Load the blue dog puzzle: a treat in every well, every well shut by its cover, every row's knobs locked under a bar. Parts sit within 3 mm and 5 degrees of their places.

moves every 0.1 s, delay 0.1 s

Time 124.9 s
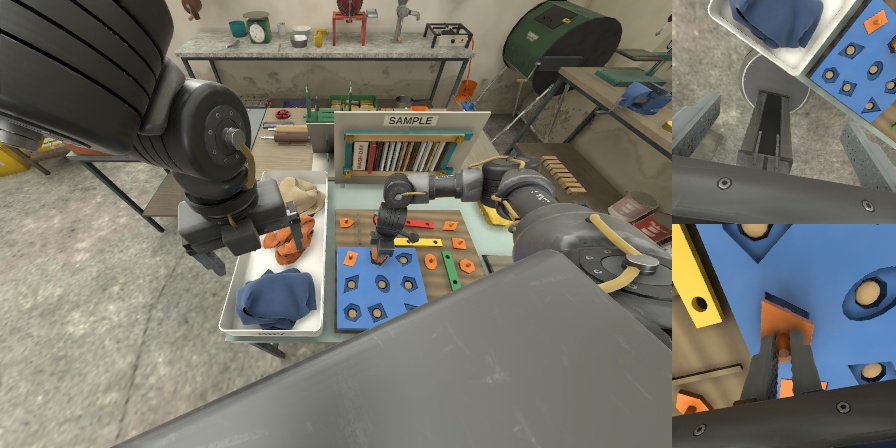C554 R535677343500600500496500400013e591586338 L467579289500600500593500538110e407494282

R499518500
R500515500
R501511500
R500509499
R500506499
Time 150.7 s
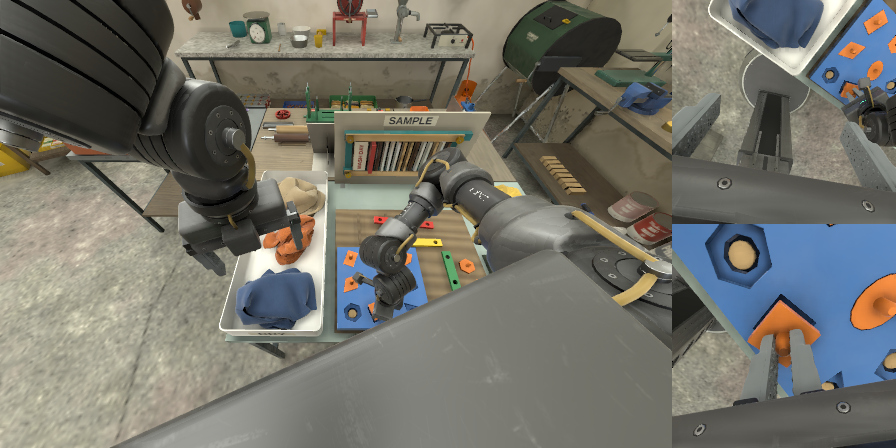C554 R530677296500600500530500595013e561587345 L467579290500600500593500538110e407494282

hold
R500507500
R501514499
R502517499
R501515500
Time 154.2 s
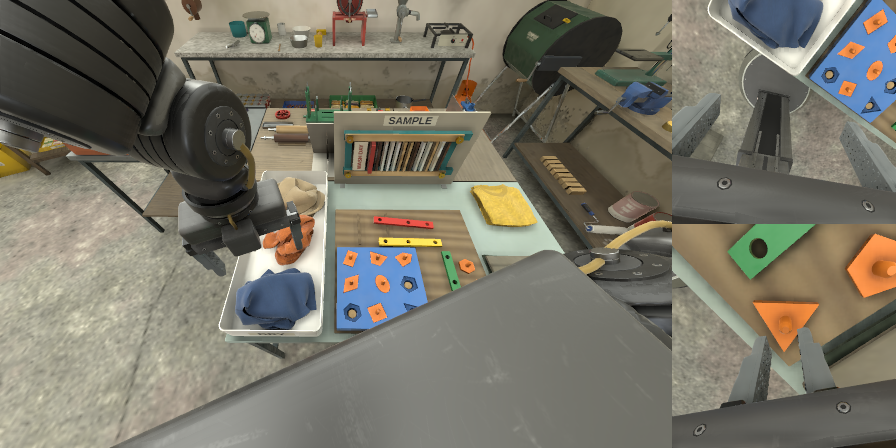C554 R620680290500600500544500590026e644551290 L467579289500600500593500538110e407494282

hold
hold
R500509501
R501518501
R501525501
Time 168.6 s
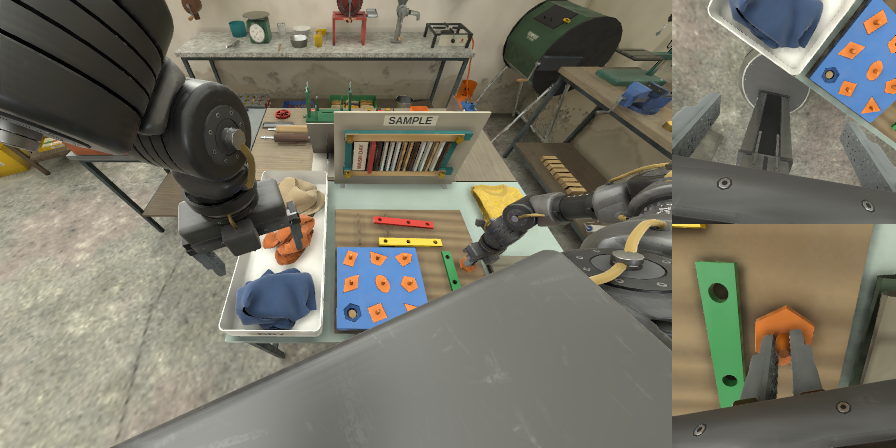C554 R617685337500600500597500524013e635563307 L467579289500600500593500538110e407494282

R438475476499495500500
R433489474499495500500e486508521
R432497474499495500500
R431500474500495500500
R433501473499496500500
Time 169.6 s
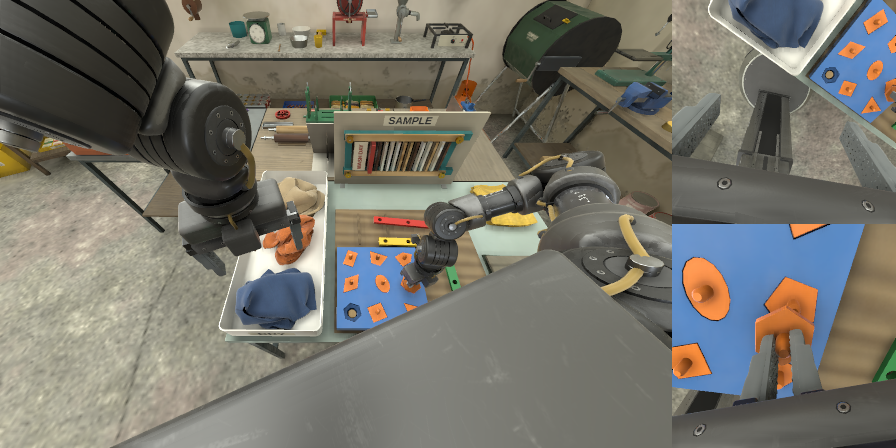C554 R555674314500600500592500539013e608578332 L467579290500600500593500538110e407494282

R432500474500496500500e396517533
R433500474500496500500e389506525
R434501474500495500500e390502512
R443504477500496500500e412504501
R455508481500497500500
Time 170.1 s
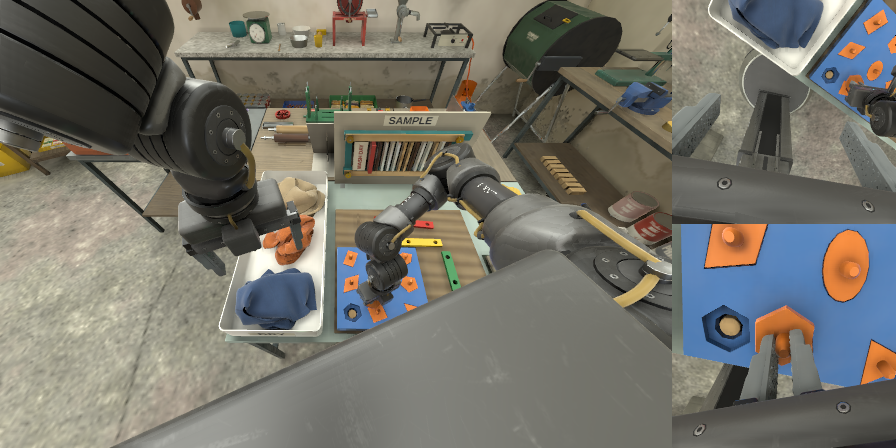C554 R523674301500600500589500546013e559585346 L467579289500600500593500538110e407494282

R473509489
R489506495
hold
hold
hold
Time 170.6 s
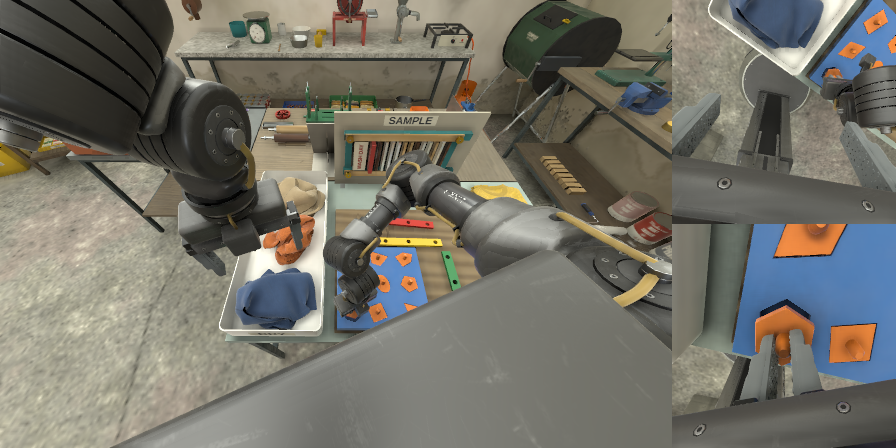C554 R510677296500600500588500548013e542588344 L467579290500600500593500538110e407494282

R500507499
R500513499
R501516499
R501514500500499500500
R501512500
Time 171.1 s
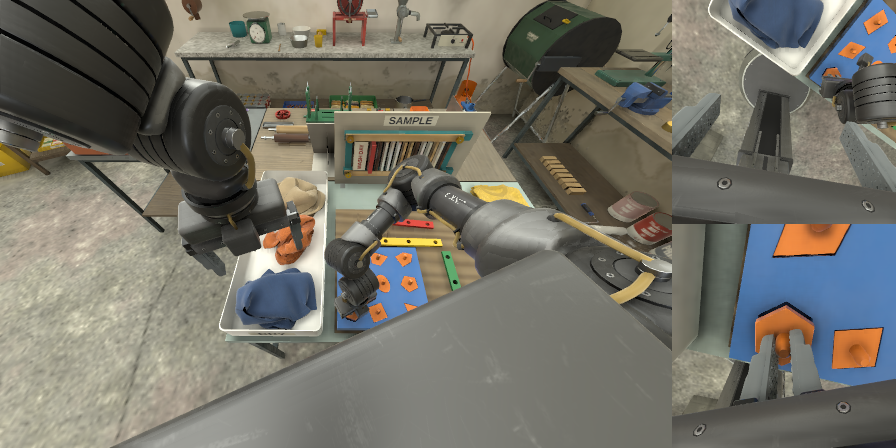C554 R510681296500600500588500548013e543591343 L467579290500600500593500538110e407494282

R500509500
R500506500
R500504501500500500510
R500502501500500500507
hold
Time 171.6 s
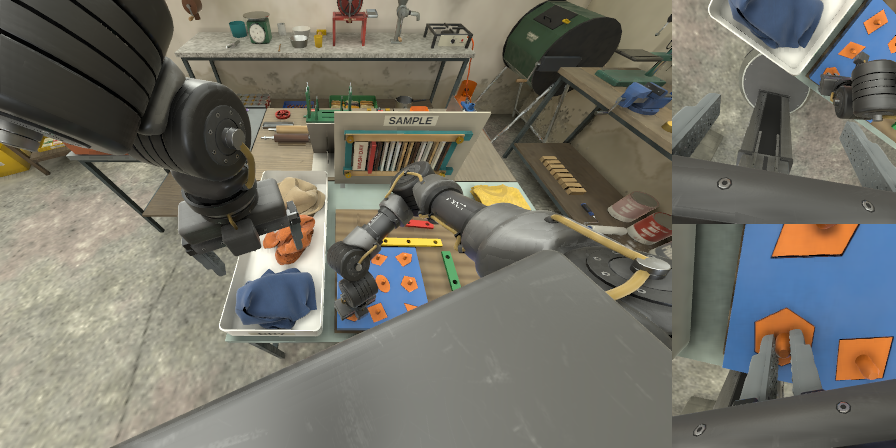C554 R510685296500600500587500549013e545594342 L467579290500600500593500538110e407494282

hold
R500498499
R500488499
R503478501500501500522
R516475505500503500500
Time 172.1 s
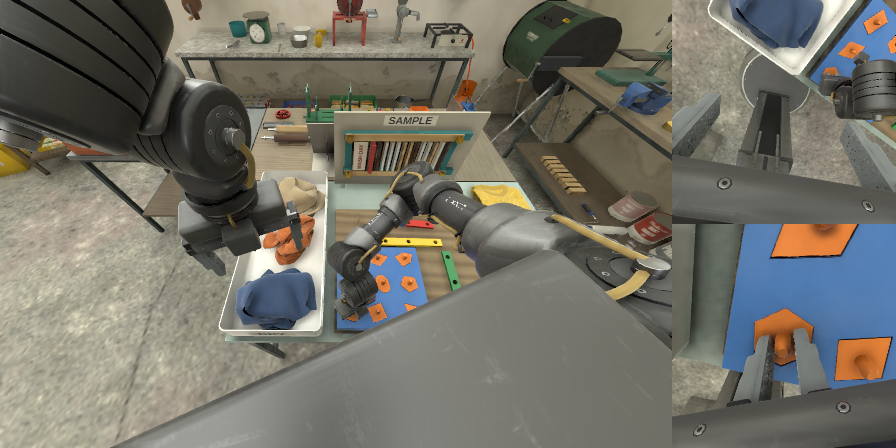C554 R510684296500600500587500549020e545593342 L467579289500600500593500538110e407494282

R532481509500506500500
R550490514500508500500
R562497518500510500500
R568500519500511500500e595486492
R568500519500511500500e599480483
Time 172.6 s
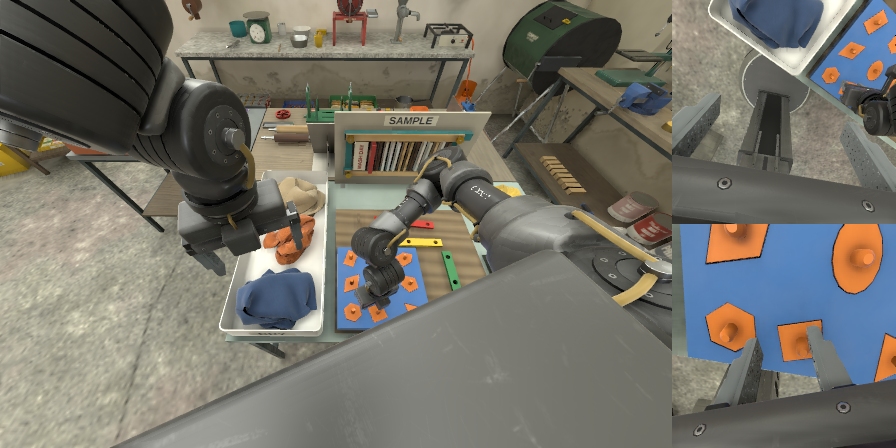C554 R528676301500600500592500540042e565586345 L467579290500600500593500538110e407494282

R568500519500511500500e599476472
R568500520500511500500
R567500519500511500500
R568499519500511500500
R569500519500512500500
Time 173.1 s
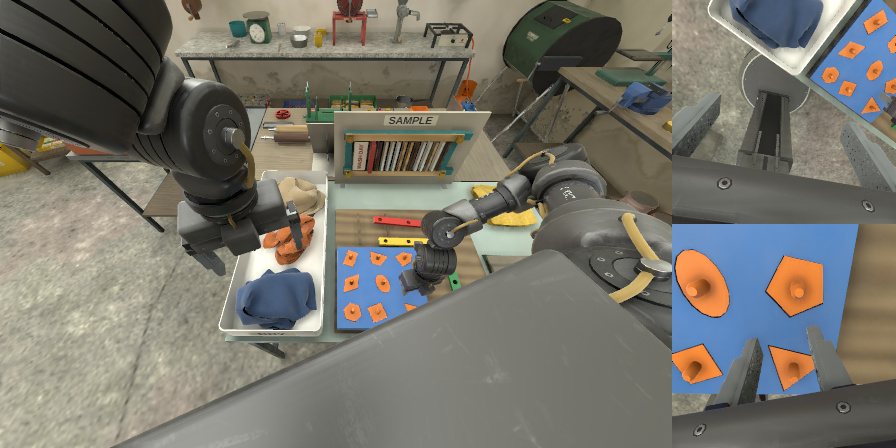C554 R560676311500600500598500522042e611575331 L467579290500600500593500538110e407494282

R567500520500511500500
R566501520500511500500
R563502519501511500500
R551506515501509500500
R536509510500506500500
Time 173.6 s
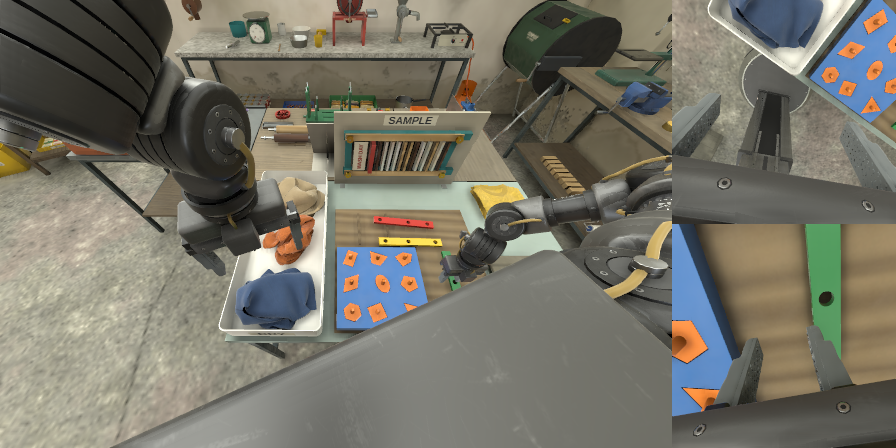C554 R593677320500600500600500502042e635562309 L467579290500600500593500538110e407494282

R518508505
hold
hold
hold
hold
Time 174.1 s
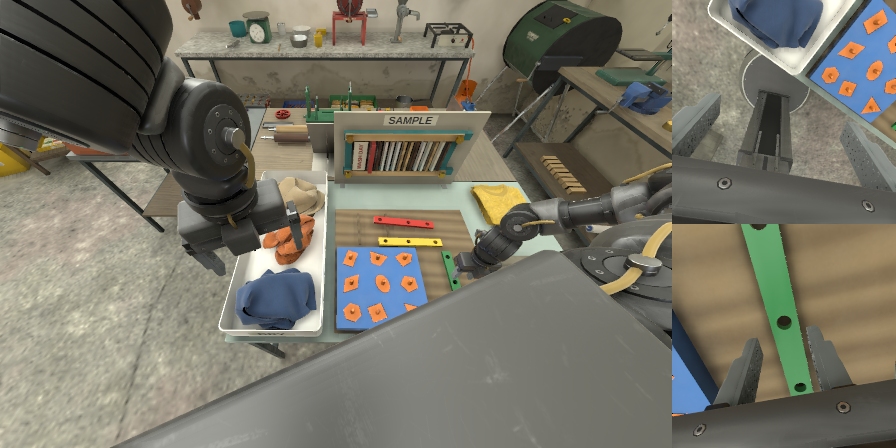C554 R603680323500600500600500497042e637560305 L467579289500600500593500538110e407494282

hold
R500513500
R500526500e488513516
R500531499500500499500
R500526501
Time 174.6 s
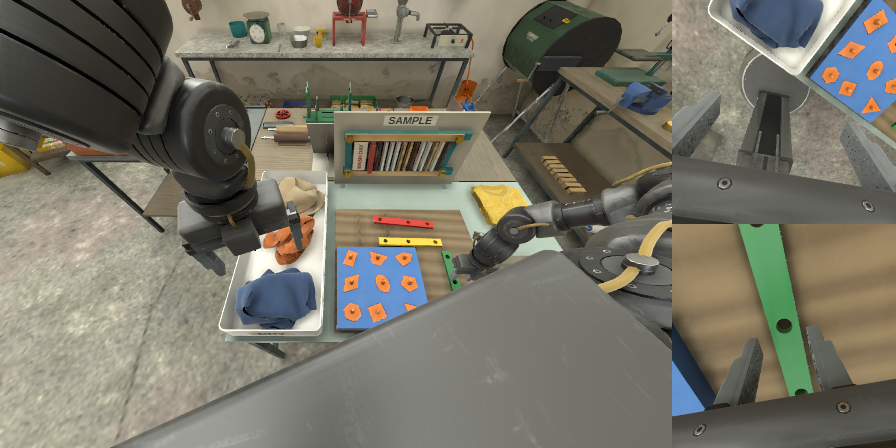C554 R603685322500600499600500497042e635563308 L467579290500600500593500538110e407494282

R500518499
R500511499501500500483
hold
hold
R500500500
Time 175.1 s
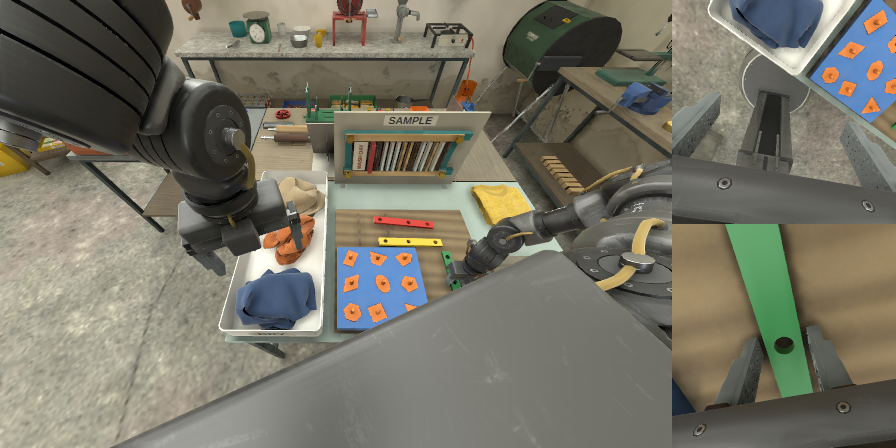C554 R603693322500600500600500497042e631568312 L467579289500600500593500538110e407494282

hold
hold
R500498500500500500492
R500488500
R499475500
R496463501500502500500
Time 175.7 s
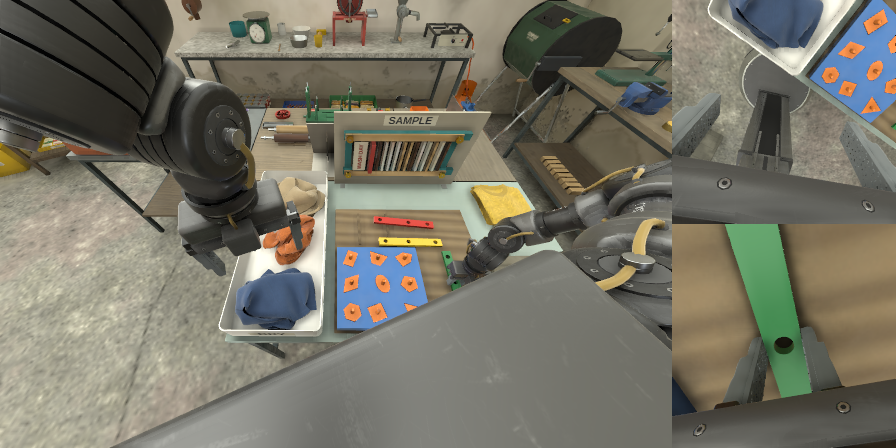C554 R603692322500600500600500497032e632567311 L467579289500600500593500538110e407494282

R491458502500506500500
R475468507500517500500
R458483513500528500500
R443495518499536500500
R437499521499540500500
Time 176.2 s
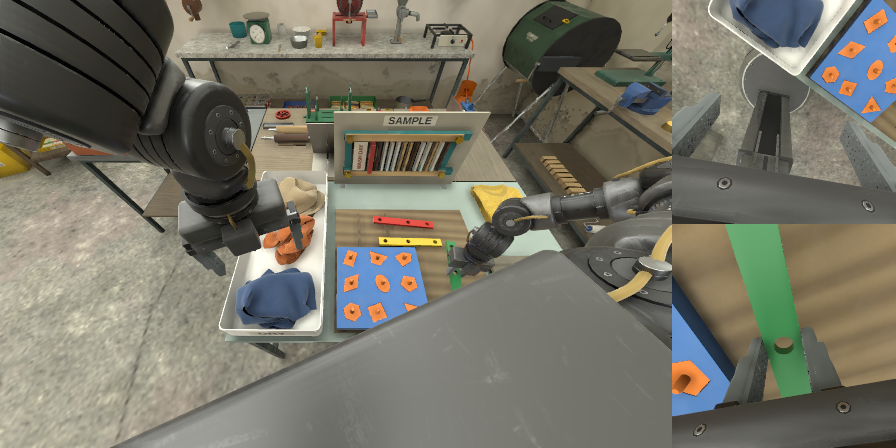C554 R597677325500600501598500482032e634561310 L467579290500600500593500538110e407494283

R434500521500542500500e455518547
R435500520500543500500e450517545
R435499519500543500500e446516542
R434500519500544500500e445517537
R435500520500543500500e443515533
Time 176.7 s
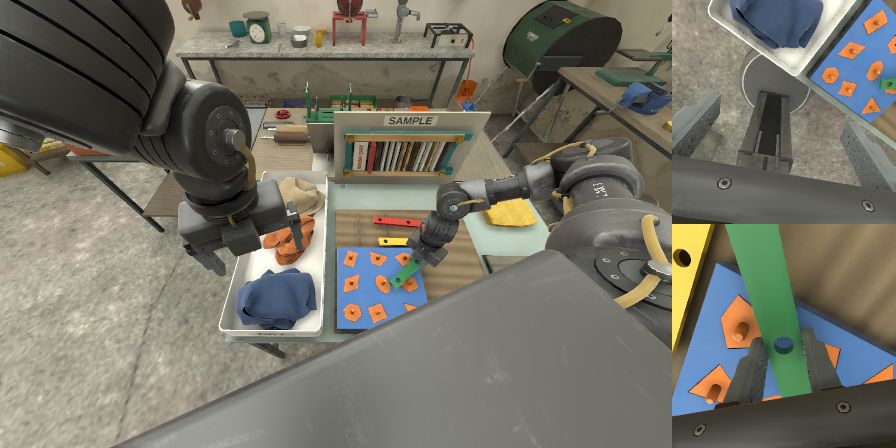C554 R563676335500600500560500420032e613570331 L467579289500600500593500538110e407494282

R438500519500541500500
R451501515500533500500
R465502510501524500500
R483502505501513500500
R494501501
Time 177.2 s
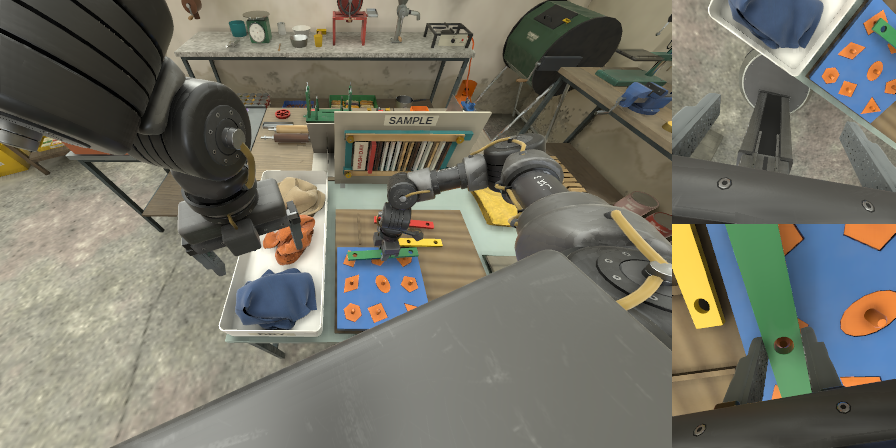C554 R538677342501600499507499400032e590576342 L467579289500600500593500538110e407494282

hold
hold
hold
R500504500
R500509500
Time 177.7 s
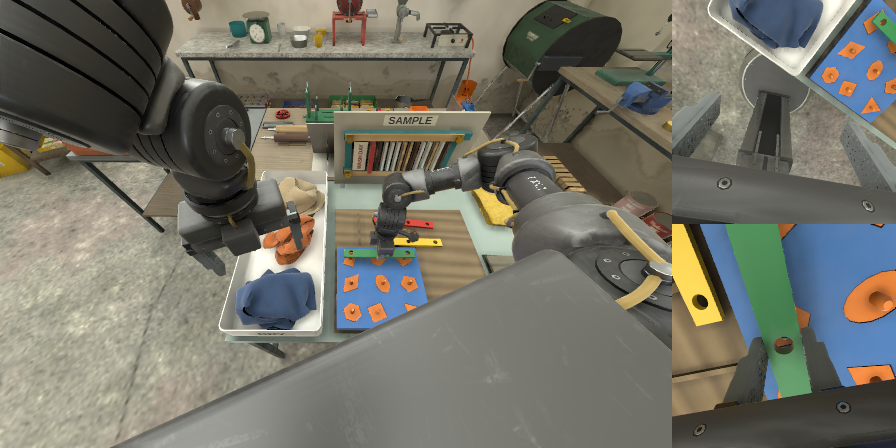C554 R535677344500600500499500400032e588577343 L467579289500600500593500538110e407494282

R500513499
R500513499500500501500
R500513500
R500512500
R500510500
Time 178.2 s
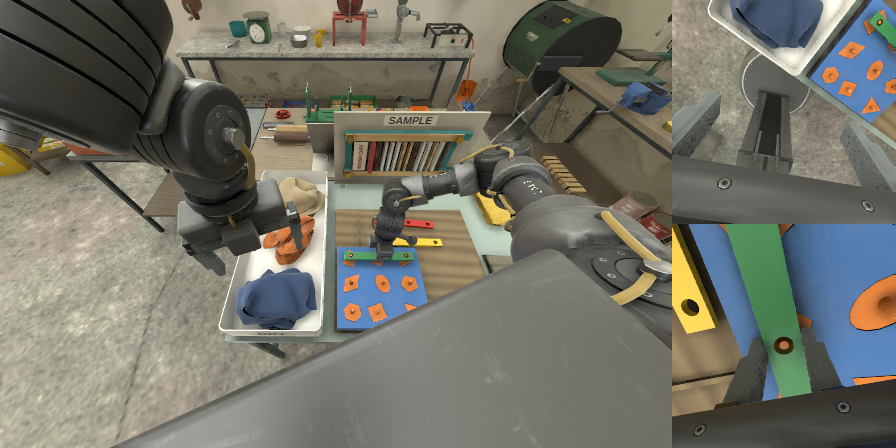C554 R535683343500600500499500400032e587581342 L467579289500600500593500538110e407494282

R500507500
hold
hold
hold
hold
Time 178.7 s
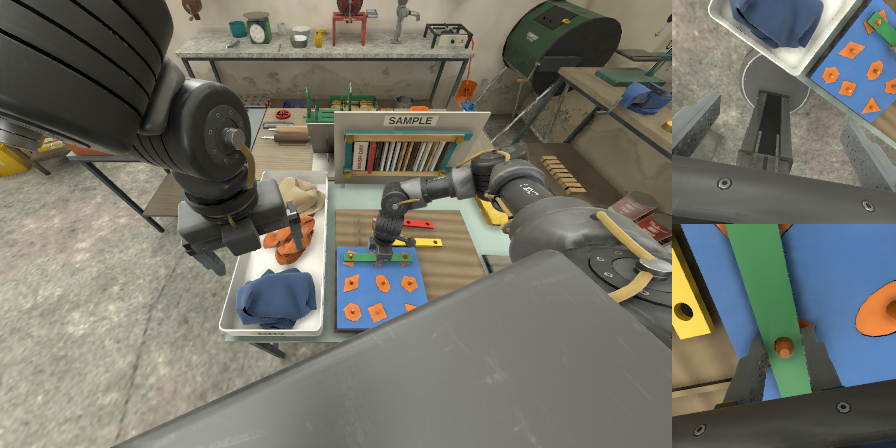C554 R535685344500600500499500400032e587582342 L467579290500600500593500538110e407494282

R500502500500500500510
R500502500500500500508
hold
hold
R501493500
R502482500
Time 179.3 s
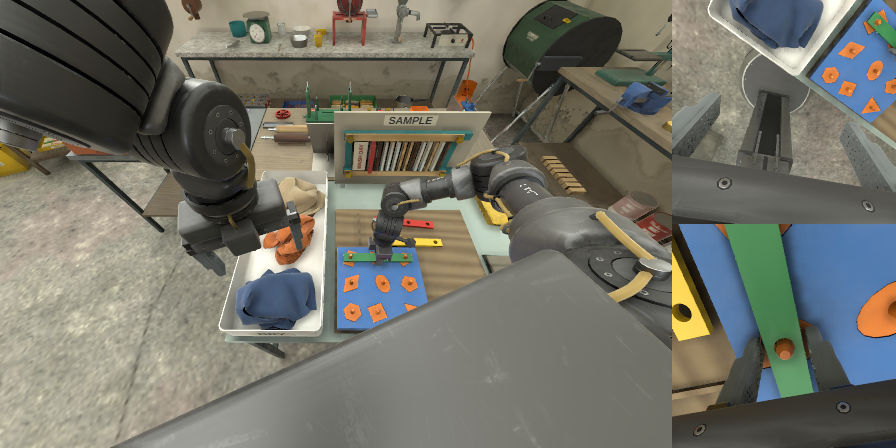C554 R535686344500600500499500400040e586582342 L467579289500600500593500538110e407494282

R509475506
R522476513
R538484522500500501503e533478492
R551493528500500502500
R557499532
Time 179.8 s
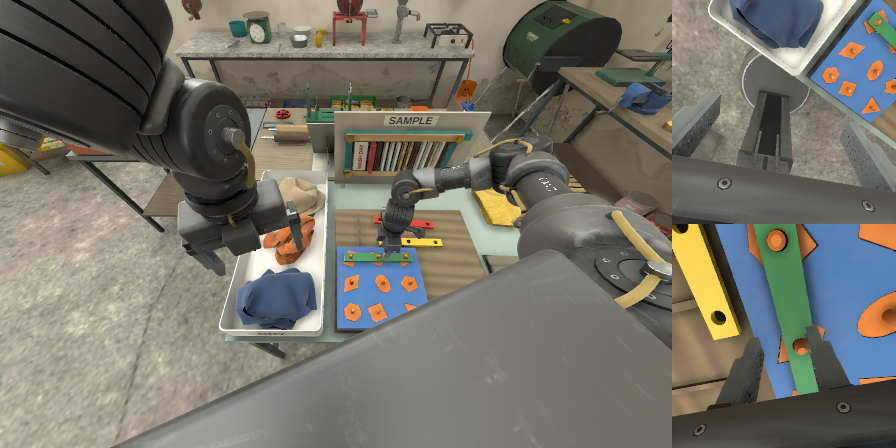C554 R543677348500600500499500400043e595575341 L467579290500600500593500538110e407494282

R559500534500500502500
R551502530
R538506522
R522507513
R510504505
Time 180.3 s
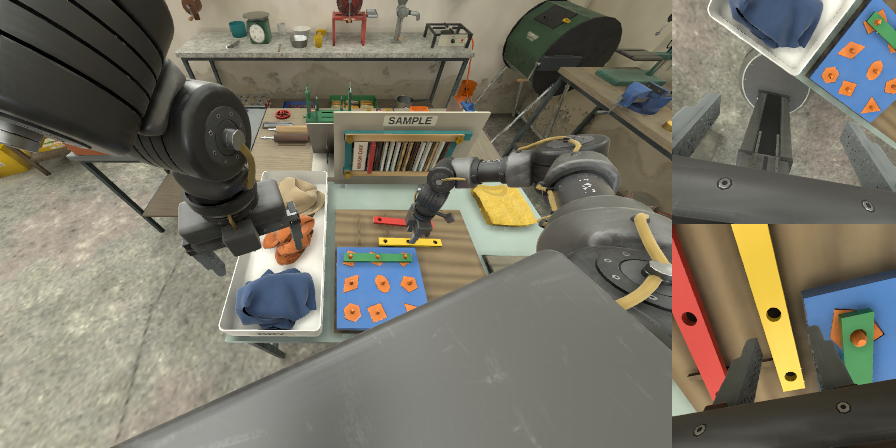C554 R568678363497600500499500400043e609571334 L467579290500600500593500538110e407494282

hold
hold
hold
R499513500500500501500
R499526500e490514503
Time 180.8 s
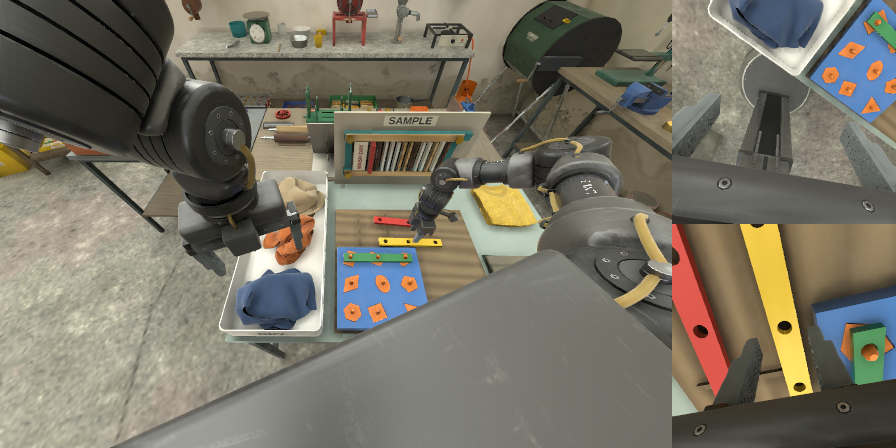C554 R571679364497600500499500400043e610571333 L467579290500600500593500538110e407494282

R500532500e487516504
R499526500
R500518500
R500511499500501500482
R500504500
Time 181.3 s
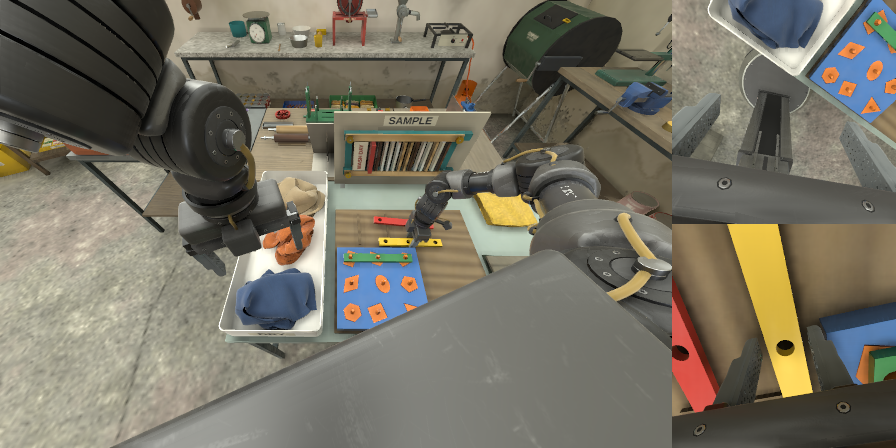C554 R571691364496600499499499400043e605577334 L467579289500600500593500538110e407494282

hold
hold
hold
hold
R500498500501500500492
R500488500
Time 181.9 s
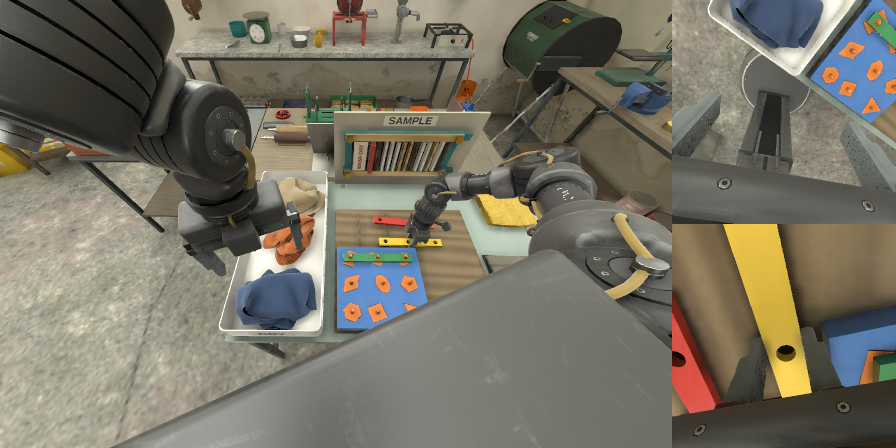C554 R571692364496600500499500400032e605578334 L467579289500600500593500538110e407494282

R500476500500499500500
R499463499500497500500
R497458496500493500500
R493467490500481499500
R487482484499468499500
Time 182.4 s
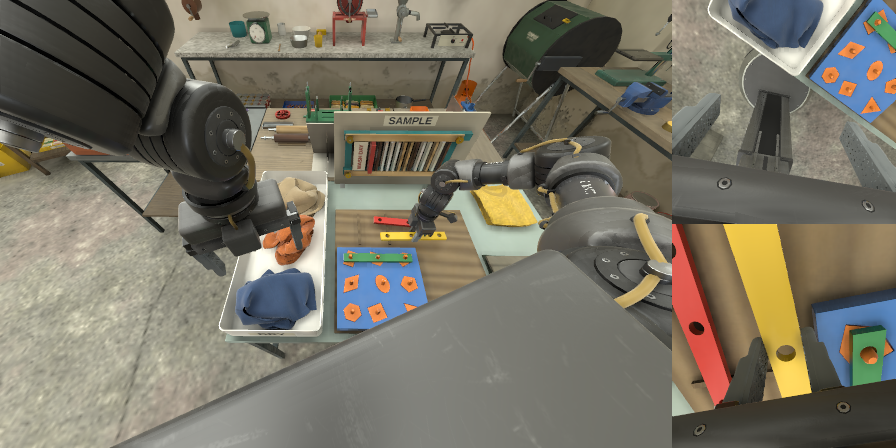C554 R570678363496600501505501400032e610571333 L467579290500600500593500538110e407494282

R482495479499458499500e494494506
R481499477500454499500e492496507
R480500476501451500500e491497507
R481500475500451500500
R480499475500451500500
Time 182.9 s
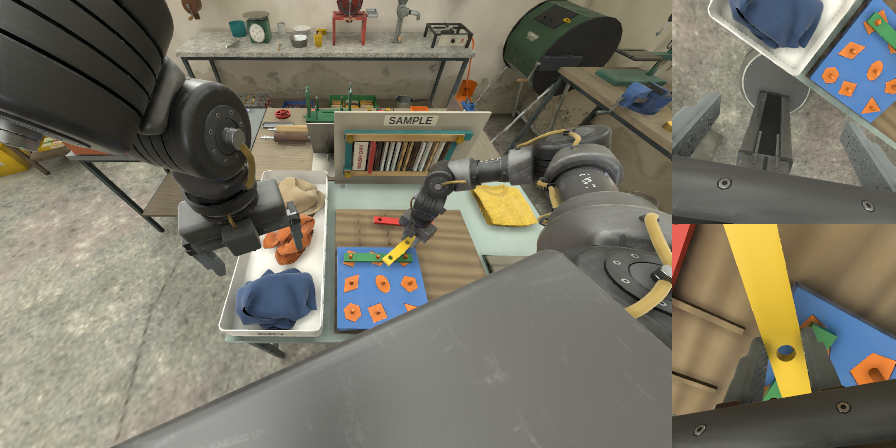C554 R562675353498600498571500430032e608567335 L467579289500600500593500538110e407494282

R480499475500451500500
R480500475500450500500
R480500475501450500500e484501509
R480500476501450500500e482501510
R480499475501450500500e481502510
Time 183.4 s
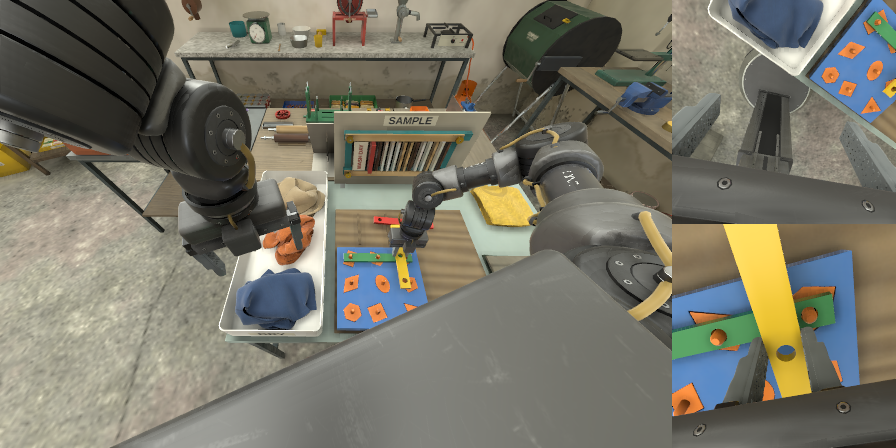C554 R552675341500600499600500506032e602568339 L467579289500600500593500538110e407494282

R480499475500450500500e480503510
R481499475500451501500e480502509
R481500476500451501500
R481500476500451501500
R480500476500451500500
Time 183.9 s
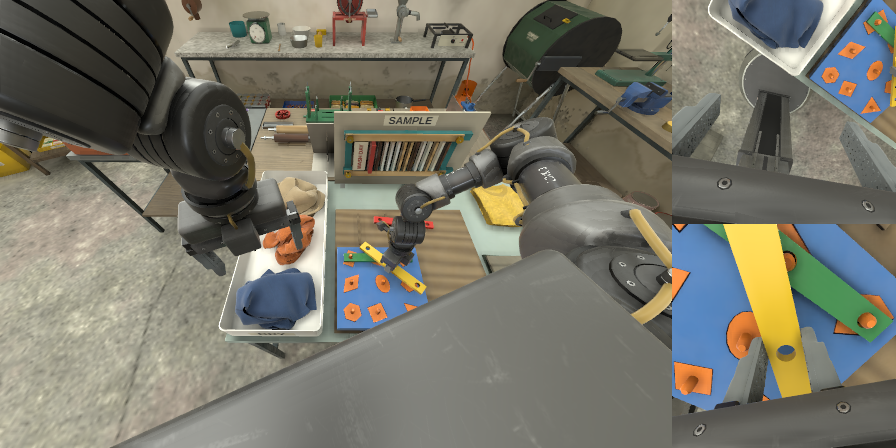C554 R543675329500600499562500579032e592569344 L467579290500600500593500538110e407494282

R481500477500453500500
R485503481500463501500
R490506486500474501500
R495505493500487500500
R498502498500495500500
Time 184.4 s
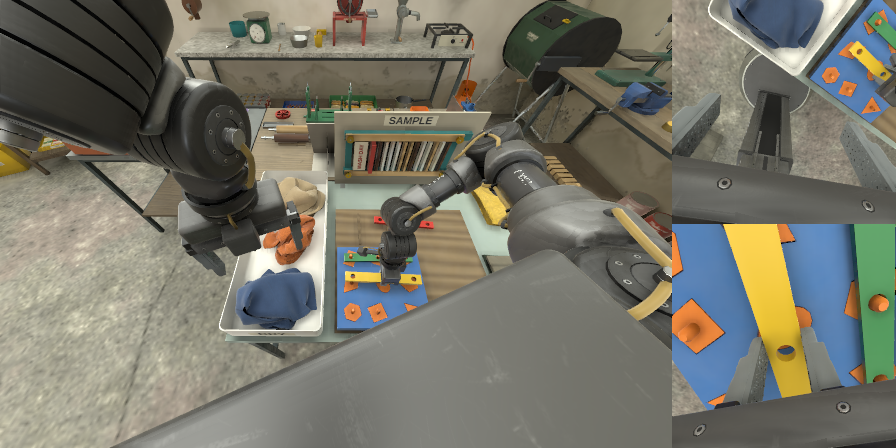C554 R536677320500600500503500600032e582573346 L467579290500600500593500538110e407494282

hold
hold
hold
R500505500
R500510500501500500500e496504500
R500513500e496507499
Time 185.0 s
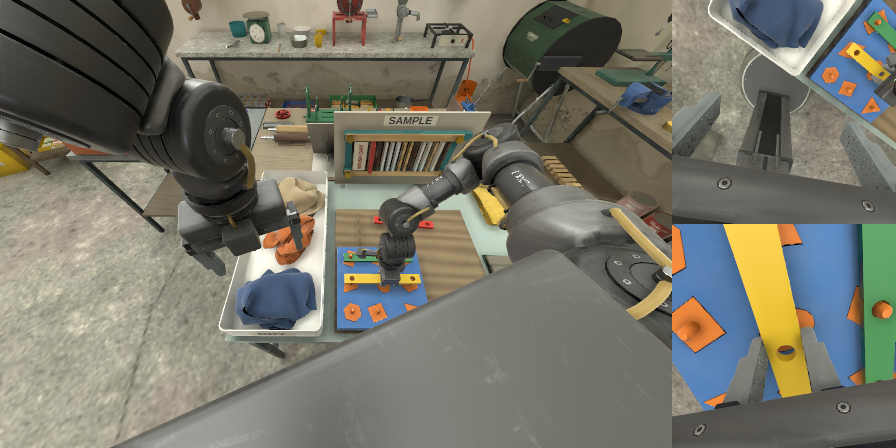C554 R535677320500600499501501600032e581574346 L467579290500600500593500538110e407494282

R500513500
R499513500
R499512500
R500510500
R500507500
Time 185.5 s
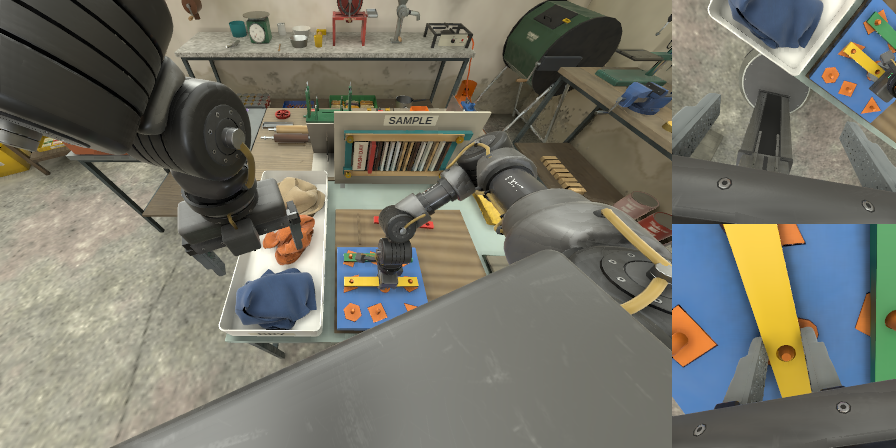C554 R535684320500600500501500600032e579578345 L467579289500600500593500538110e407494282

hold
hold
hold
R500502500500501500510
R500502500500500500509
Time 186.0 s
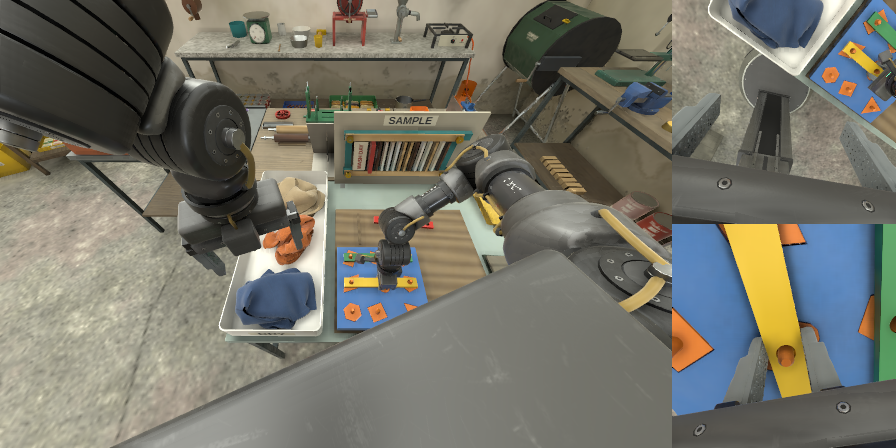C554 R535685320500600500501500600032e579579345 L467579290500600500593500538110e407494282

hold
hold
R500497499
R500487500
R502477504
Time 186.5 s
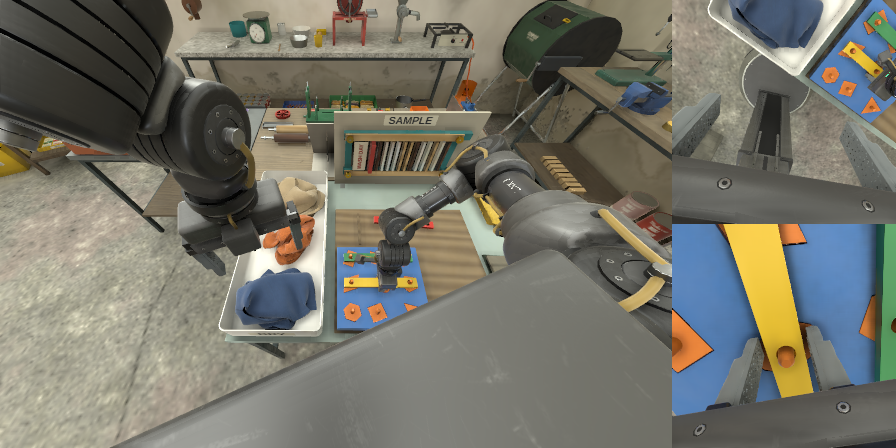C554 R535685320500600500501500600041e579580345 L467579289500600500593500538110e407494282

R507475516500501500500
R514481529500502501500
R522489544
R527496553500502501500
R529499558500502501500e525483493
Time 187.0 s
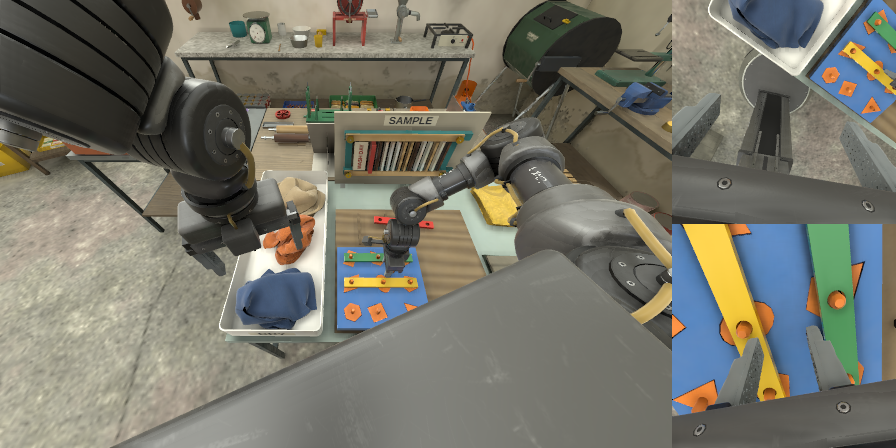C554 R541676332499600500503500600041e588570345 L467579290500600500593500538110e407494282

R528500559500502501500
R528499558500502501500
R527499557
R528499558501502501500
R528500559501502501500
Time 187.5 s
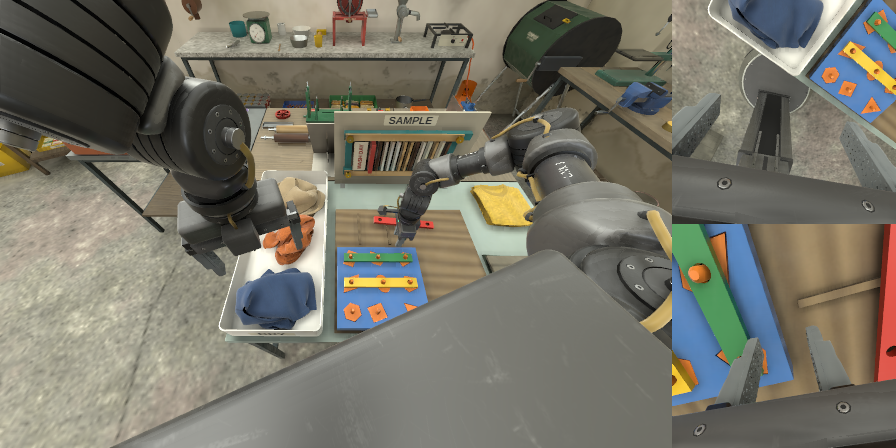C554 R555676361498600500506500600041e597564342 L467579290500600500593500538110e407494282

R528500557500503501500
R526501554
R521503544501502500500
R514506530
R507506516
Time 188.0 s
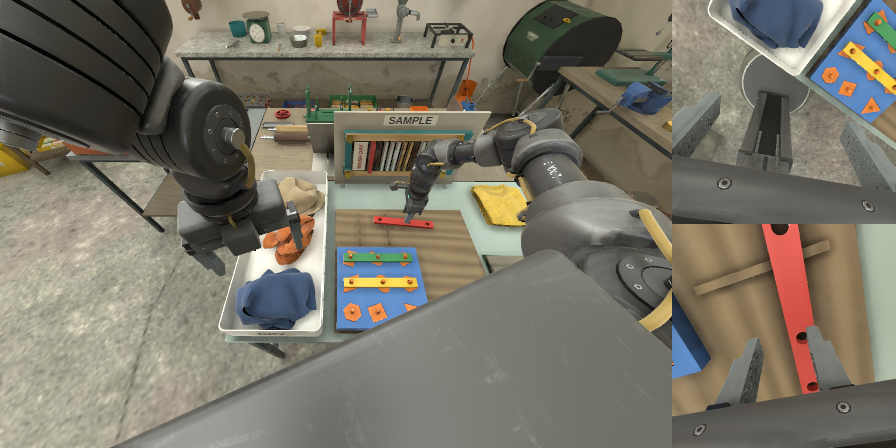C554 R567677386496600500509500600041e592565344 L467579289500600500593500538110e407494282

R503503506
hold
hold
R500514500
R500527500
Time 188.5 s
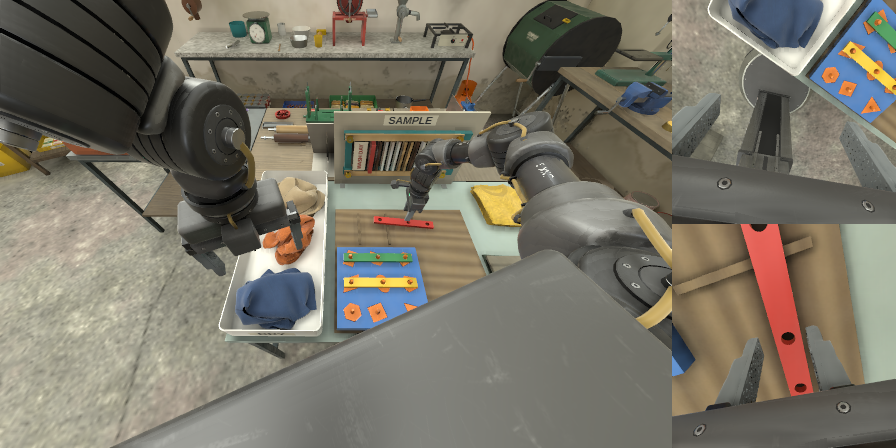C554 R568678389496600501510499600041e590567345 L467579290500600500593500538110e407494282

R500533500
R500526501
R500518500500500500500
R500511499500500500485
hold
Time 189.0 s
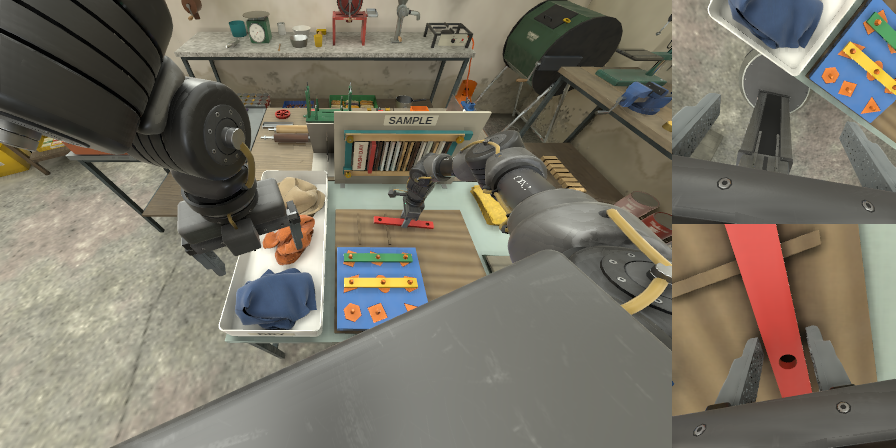C554 R569691388496600500510500600041e584577344 L467579289500600500593500538110e407494282

hold
R500500500
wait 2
R500498500500500500493
R500488500
R500476500
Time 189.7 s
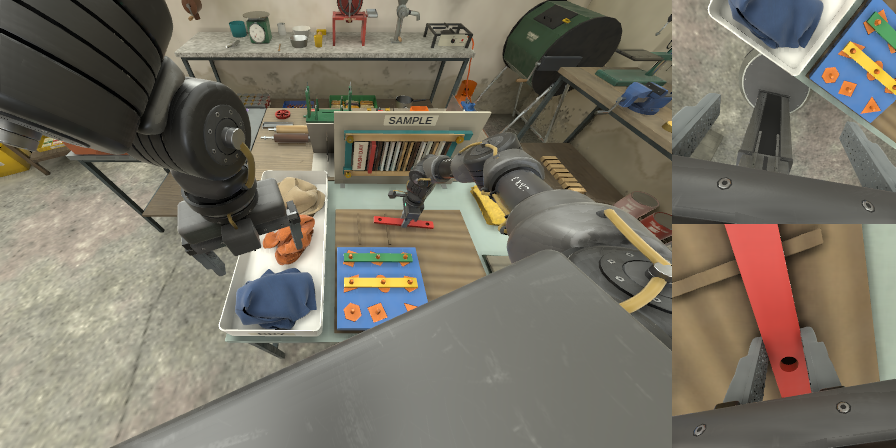C554 R569692388496600500510500600031e583578345 L467579290500600500593500538110e407494282

R498462497500503500504
R497458491500508500500
R492467478500521500500e528473494
R487483462499534500500
R482495450499545500500
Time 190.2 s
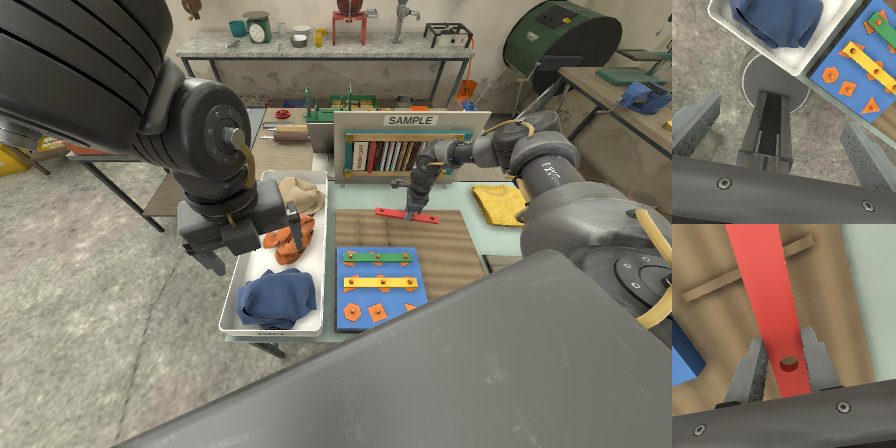C554 R568677387496600501517499599031e593565344 L467579289500600500593500538110e407494282

R480499445499551499500
R480500444499553499500
R479500443499554500500
R479500443499554500500e506511494
R479500442499554500500e499511498
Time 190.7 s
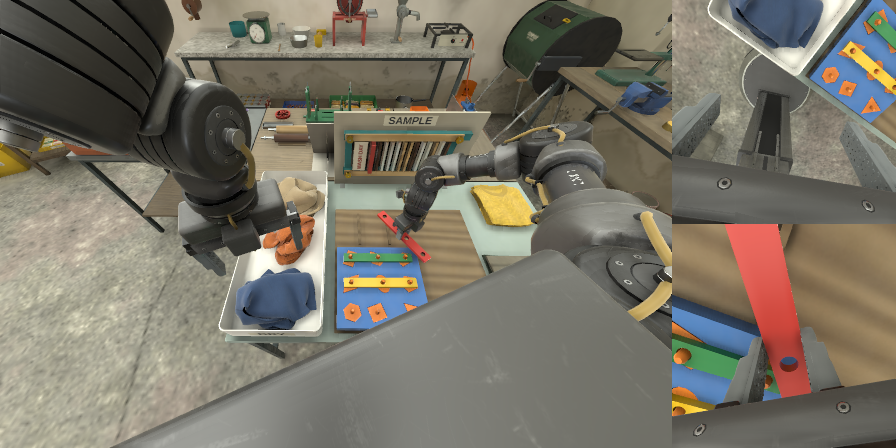C554 R558675359499600503587499549031e603568338 L467579289500600500593500538110e407494282

R479500442499555500500e493512501
R479500442499555500500
R479500442499555501500
R479500443499554501500
R480500444499553501500
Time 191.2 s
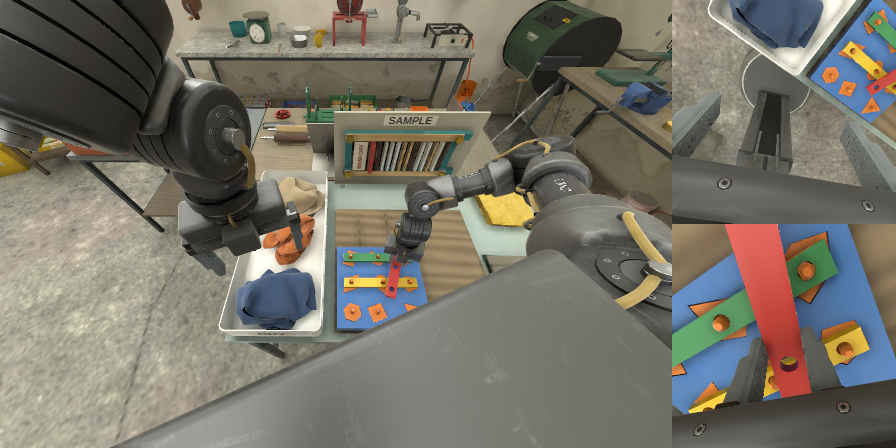C554 R548675331501600502592500461031e600575338 L467579289500600500593500538110e407494282

R480500447499552500500e467522508
R482500449499549500500e461522508
R481500450499548501500e451519509
R484502456499542501500e449515509
R488505467500532500500
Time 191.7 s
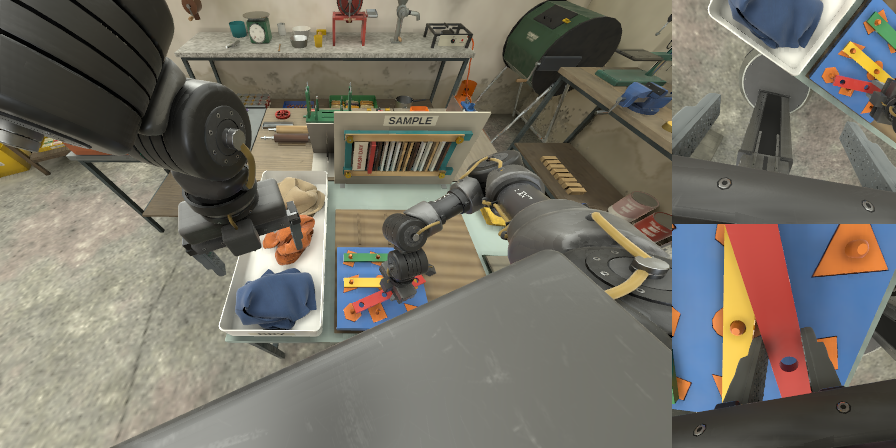C554 R538675305500600501531501405031e584586341 L467579289500600500593500538110e407494282

R493506479500521500500
R497504489499511500500
hold
hold
hold
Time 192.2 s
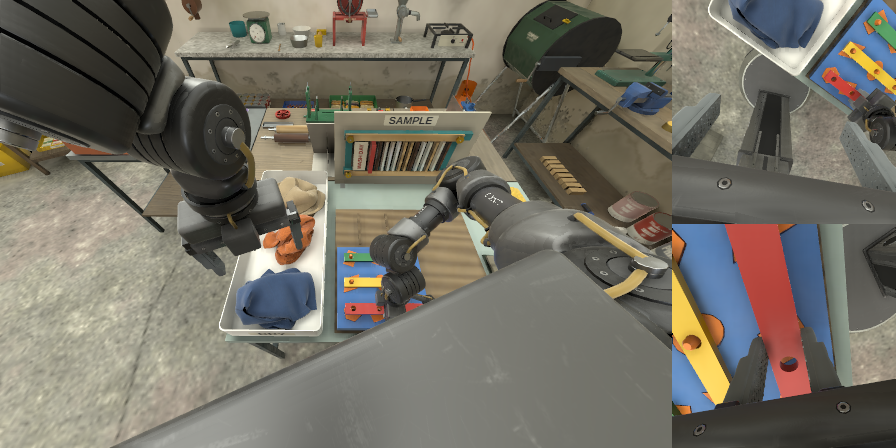C554 R535677295500600500499500400031e572591342 L467579290500600500593500538110e407494282

R500504500
R500509500
R500513500
R500513500
R501513500501500500500
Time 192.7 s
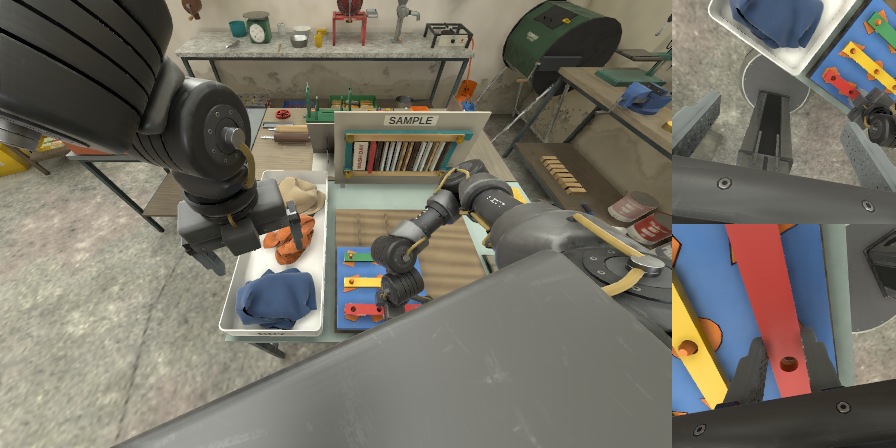C554 R535680296500600500499500400031e574593341 L467579290500600500593500538110e407494282

R501512500
R500510500
R499507500
hold
hold
